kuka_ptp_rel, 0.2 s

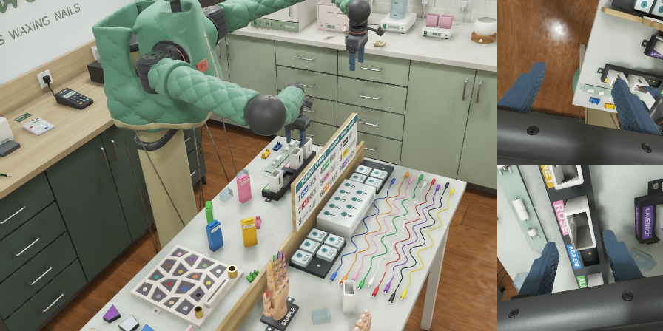R joints 94 30 -115 130 -103 70 23, 513 -21 146, 0 0 -100, 98 -21 0, 50. L joints 101 49 -93 113 98 -92 52, 710 200 397, 0 0 -100, -21 -98 0, 75. Torso joints 819. Base. Camera 1003 -1681 1246, -32 76 -57, 94 33 -9

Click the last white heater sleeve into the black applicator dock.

R: PTP_REL {A1 0.09, A2 0.03, A3 0.14, A4 0.06, A5 0.18, A6 0.10, A7 -0.03}
